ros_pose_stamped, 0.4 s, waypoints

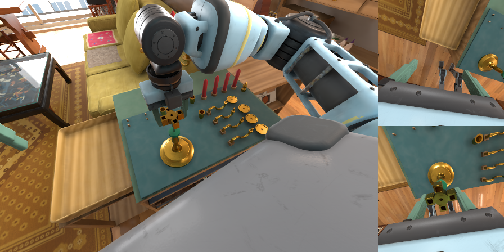R 439 -132 229, 0 0 -100, -10 -99 0, 66. L 473 224 306, 0 0 -100, 0 -100 0, 110. Base. Head -32 54. Camera 197 -39 534, 50 -31 -81, -53 -85 0
right_pose: {position: {x: 0.4387, y: -0.1324, z: 0.2292}, orientation: {x: 0.999, y: -0.051, z: 0.001, w: 0.001}}
right_gripper: {position: 0.0658}
left_pose: {position: {x: 0.4734, y: 0.2244, z: 0.3055}, orientation: {x: 1.000, y: -0.001, z: -0.001, w: 0.001}}
left_gripper: {position: 0.1100}
base: {forward: 0.0000, left: 0.0000, turn_left: 0.000}
head: {pan: -0.560, tilt: 0.941}

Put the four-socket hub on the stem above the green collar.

right_pose: {position: {x: 0.4376, y: -0.1314, z: 0.2128}, orientation: {x: 0.999, y: -0.051, z: 0.001, w: 0.001}}
right_gripper: {position: 0.0553}
left_pose: {position: {x: 0.4734, y: 0.2243, z: 0.3056}, orientation: {x: 1.000, y: -0.001, z: -0.001, w: 0.001}}
